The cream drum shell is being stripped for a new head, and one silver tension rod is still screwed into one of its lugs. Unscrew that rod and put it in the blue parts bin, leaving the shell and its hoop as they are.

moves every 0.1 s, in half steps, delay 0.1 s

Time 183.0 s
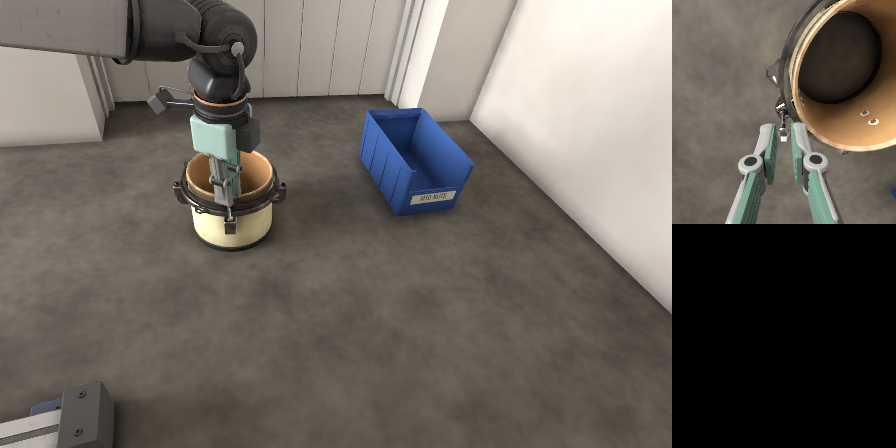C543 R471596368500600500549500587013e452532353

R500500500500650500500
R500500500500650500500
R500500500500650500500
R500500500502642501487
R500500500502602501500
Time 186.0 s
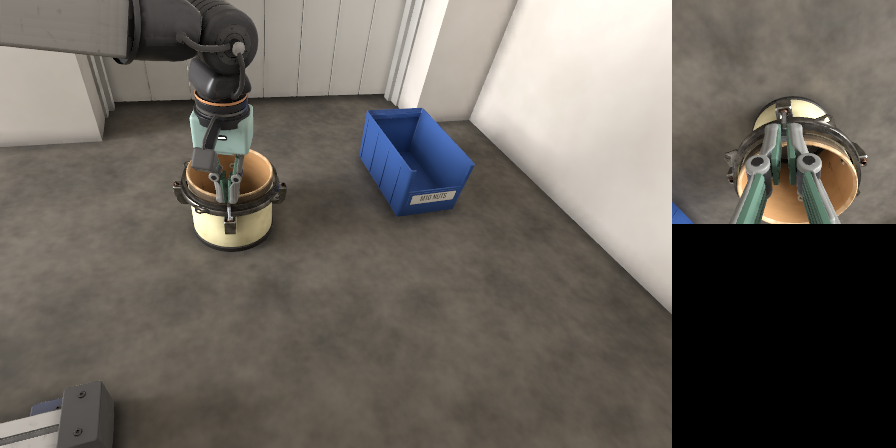C543 R471596368500600500403500478005e452532353

R500498500500350500500
R500496500500358500500
R500496500500398500500
R500496500500444500500
hold
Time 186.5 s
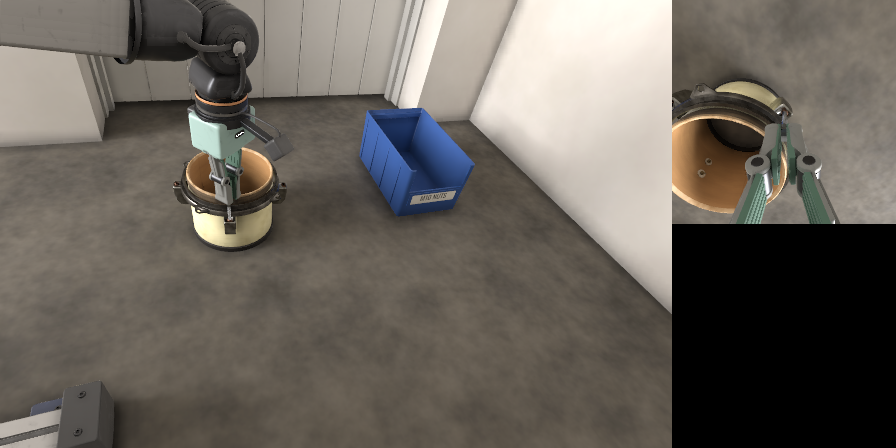C543 R471596368500600500461500408005e453532353

R500498500
hold
hold
R500498500501500498510
R500498500501500498507
hold
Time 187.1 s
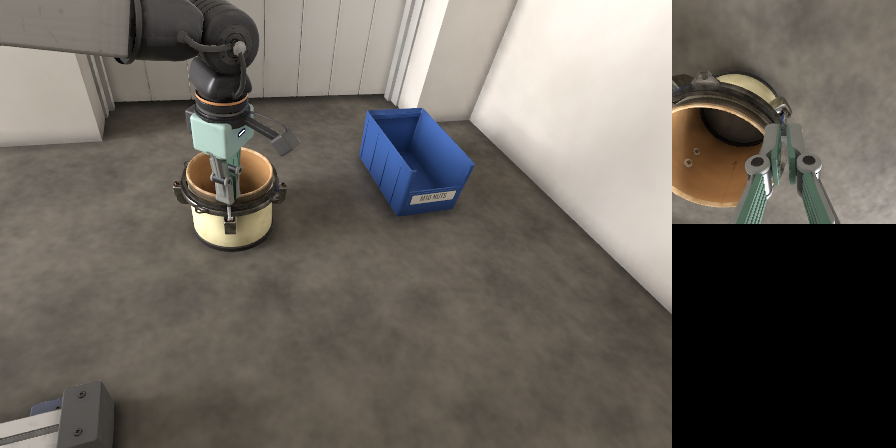C543 R471596368500600500465500406005e452532353

hold
R500500500
hold
R500500500500526500500
R500500500500570500500
R500500500500612500500
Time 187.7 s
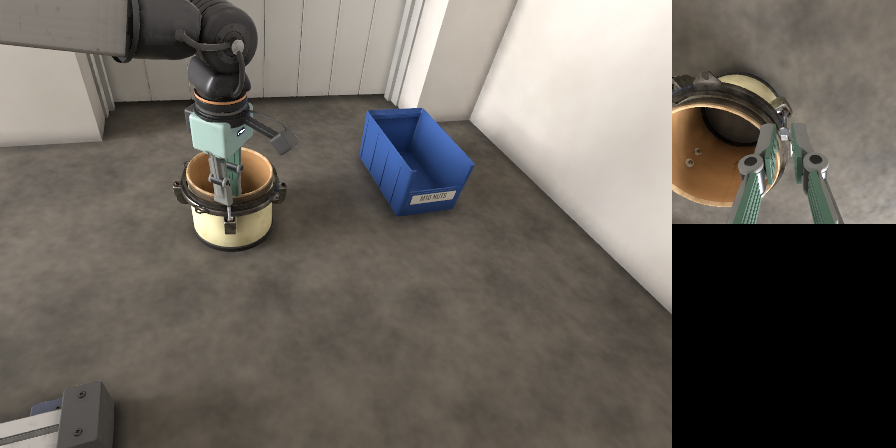C543 R471595368500600500459500409013e452532353

R500502500500636500500
R500502500500646500500
R500502500502650501500
R500500500502650501500
R500500500500650500500
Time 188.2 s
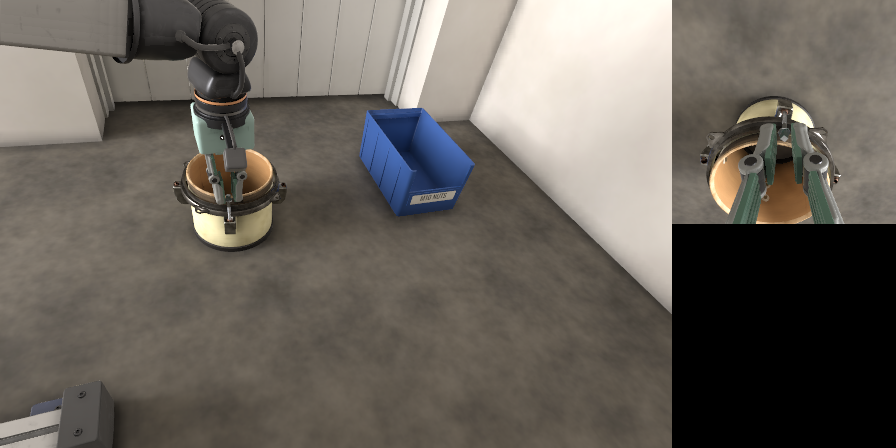C543 R471596368500600500401500483013e452532353

R500500500500650500500
R500500500500650500500
R500500500500650500500
R500500500500650500500
R500500500500648500500
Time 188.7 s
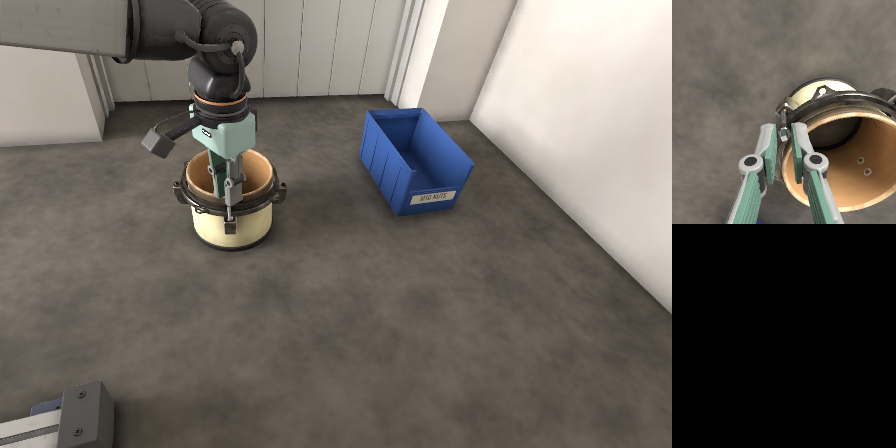C543 R471596368500600500438500579013e452532353

R500500500502648501500
R500500500502650501500
R500500500502650501500
R500500500500650500500
R500500500500650500500
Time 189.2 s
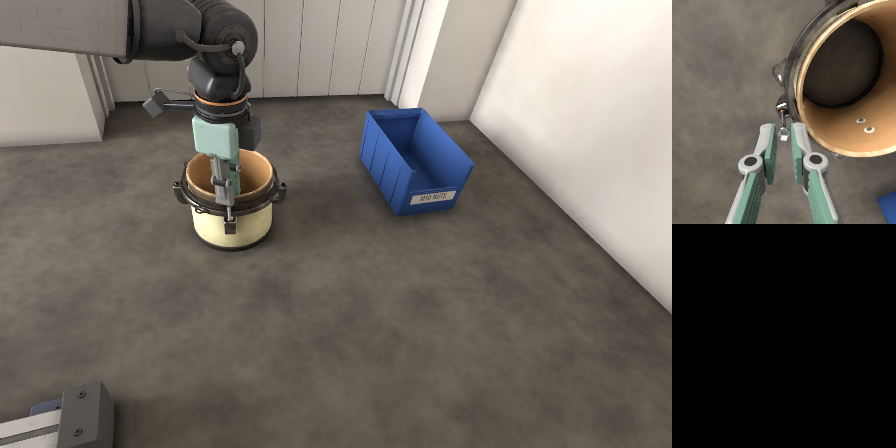C543 R471596368500600500539500592013e452532353

R500500500500650500500
R500500500500650500500
R500500500500650500500
R500500500500648500500
R500500500500624500487
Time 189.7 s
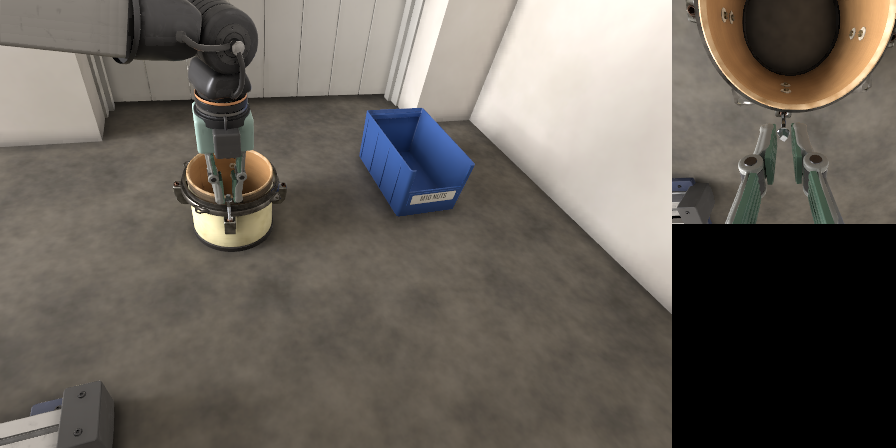C543 R471596368500600500600500499013e452532353

R500500500500578500500
hold
hold
R500500500500478500500
R500500500500430500500
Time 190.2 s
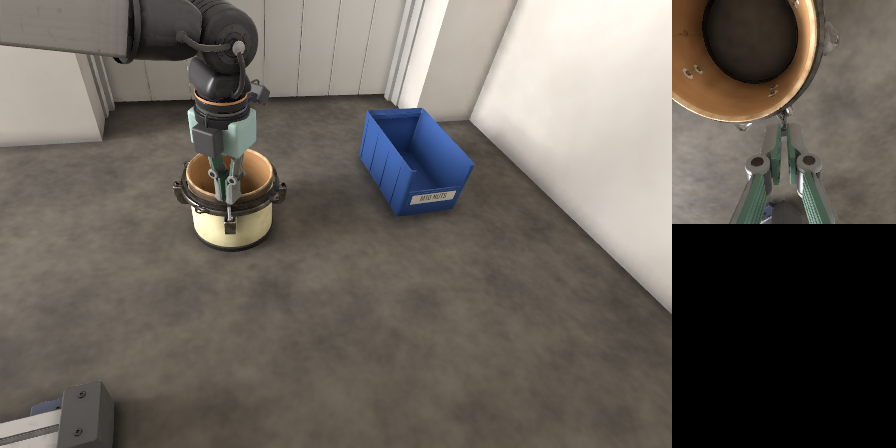C543 R471596368500600500594500466005e452532353

R500500500500386500500
R500500500500362500500
R500500500500354500500
R500500500500352500500
R500500500500352500500
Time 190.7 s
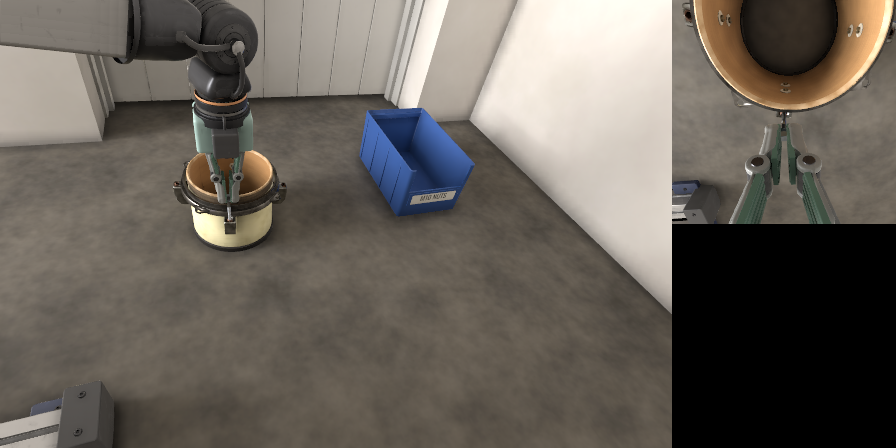C543 R471596368500600500589500546005e452532353

R500500500500350500500
R500500500500350500500
R500500500500350500500
R500500500500350500500
R500500500500350500500
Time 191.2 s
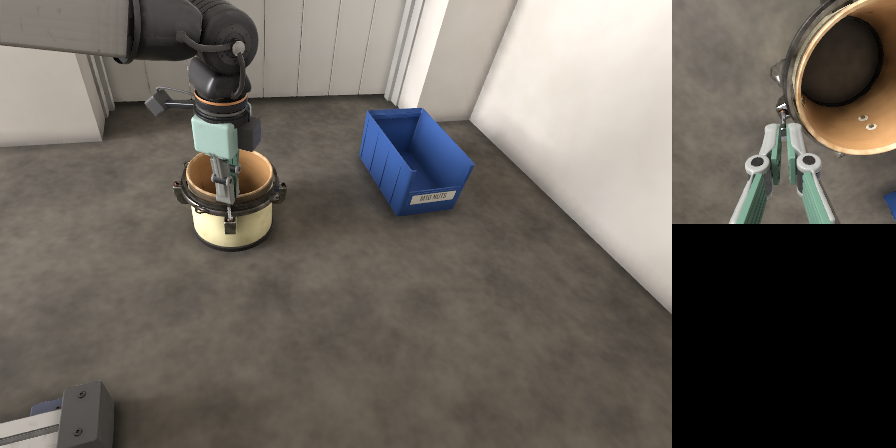C543 R471596368500600500502500600005e452532353

R500500500500350500500
R500500500501350498500
R500500500501352498500
R500500500501352498500
R500500500500350500500
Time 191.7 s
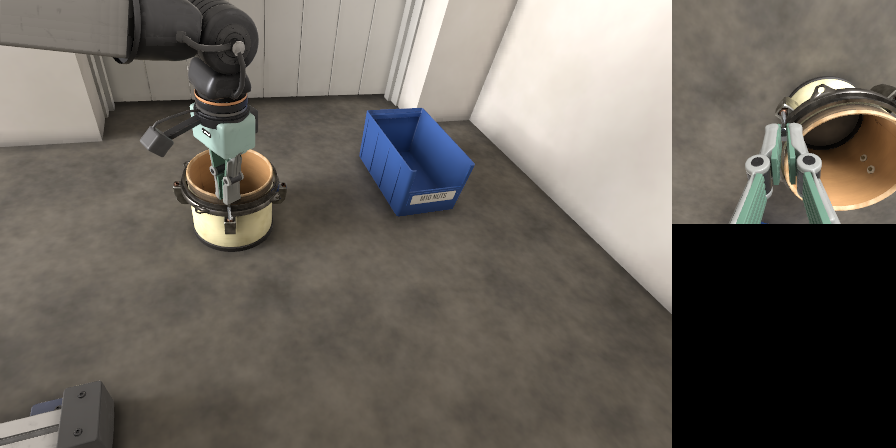C543 R471596368500600500409500540005e452532353

R500500500500350500500
R500500500500350500500
R500500500500350500500
R500498500500350500500
R500498500500350500500
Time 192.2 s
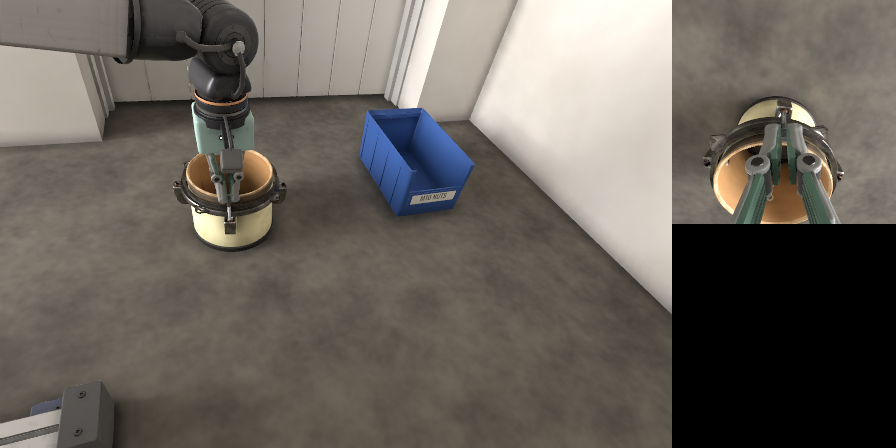C543 R471596368500600500415500448005e452532353

R500498500501376498500
R500498500501422498500
hold
R500498500500488500500
hold
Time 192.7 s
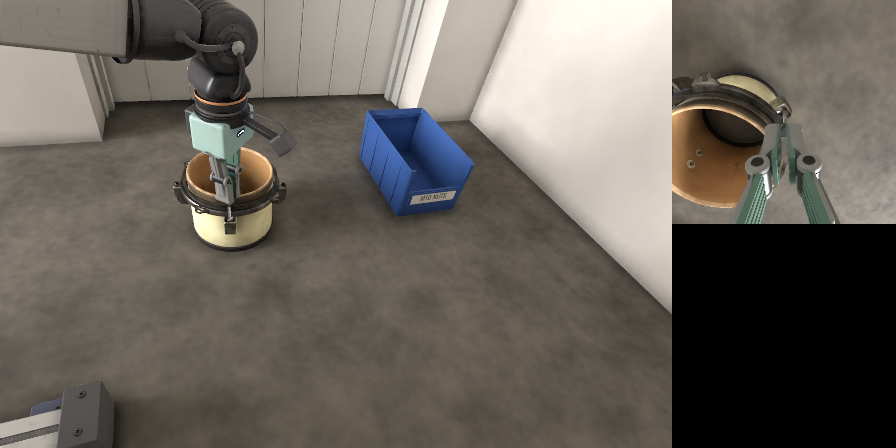C543 R471596368500600500465500406005e452532353

hold
hold
R500498500500500500510
R500498500500500500507
hold
hold
